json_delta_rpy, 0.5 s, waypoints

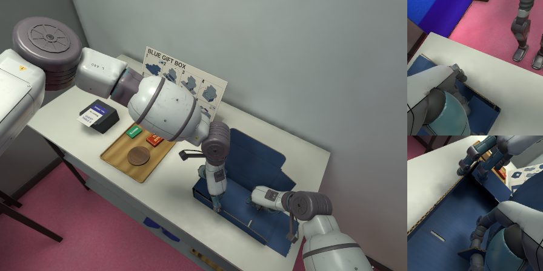R 675 -160 34, 21 -6 -98, 6 100 -5, 0, tips 24 44 133, 32 63 135, 8 56 78. L 608 54 95, 21 38 -90, 42 80 44, 79, tips 21 -26 152, 31 -160 130, 6 -91 155. Camera 264 -98 883, 53 28 -80, 54 -84 7

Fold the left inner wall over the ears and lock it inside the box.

{"right": {"position": {"x": 0.1, "y": 0.1, "z": -1.3}, "rotation": {"roll": -0.2, "pitch": 0.1, "yaw": 0.1}, "thumb": {"thumb_x": 2.9, "thumb_y": 13.9, "thumb_z": -7.0}, "index": {"index_x": -2.6, "index_y": -9.3, "index_z": -7.1}, "middle": {"middle_x": 0.0, "middle_y": -0.5, "middle_z": 0.7}}, "left": {"position": {"x": 2.4, "y": 7.0, "z": -12.7}, "rotation": {"roll": -6.3, "pitch": 3.1, "yaw": 0.8}, "thumb": {"thumb_x": -0.8, "thumb_y": -0.7, "thumb_z": -0.1}, "index": {"index_x": -0.2, "index_y": 1.6, "index_z": 0.9}, "middle": {"middle_x": 0.0, "middle_y": -2.0, "middle_z": 0.0}}}
